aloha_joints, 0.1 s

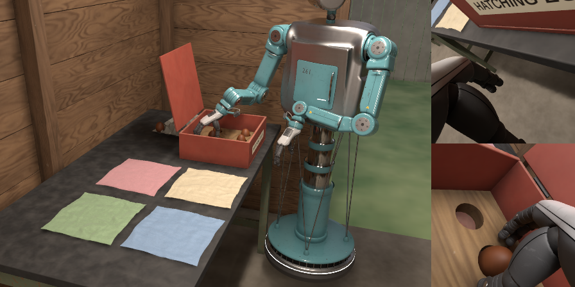R joints 7 19 -11 107 -11 -79 50, 460 -321 855, 5 -4 -100, 82 -57 6, 62, tips 15 8 124, 21 84 125, 4 84 126. L joints 24 9 -83 104 -11 -93 82, 270 -30 797, -10 0 -99, -99 0 10, 96, tips 15 12 123, 21 -106 124, 4 -106 125. Torso joints 380. Base. Camera 1791 937 1618, -68 -62 -39, -68 74 1
[0.412, 0.164, -1.440, 1.815, -0.183, -1.628, 1.429, 1.00, 0.015, 0.012, 0.123, 0.021, -0.106, 0.124, 0.004, -0.106, 0.125, 0.122, 0.329, -0.189, 1.876, -0.197, -1.383, 0.869, 0.64, 0.015, 0.008, 0.124, 0.021, 0.084, 0.125, 0.004, 0.084, 0.126, 0.380, 0.000, 0.000, 0.000]

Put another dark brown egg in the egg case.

[0.412, 0.164, -1.440, 1.815, -0.184, -1.628, 1.429, 1.00, 0.015, 0.012, 0.123, 0.021, -0.106, 0.124, 0.004, -0.106, 0.125, 0.124, 0.330, -0.188, 1.888, -0.196, -1.395, 0.865, 0.64, 0.015, 0.010, 0.124, 0.021, 0.086, 0.125, 0.004, 0.086, 0.126, 0.380, 0.000, 0.000, 0.000]
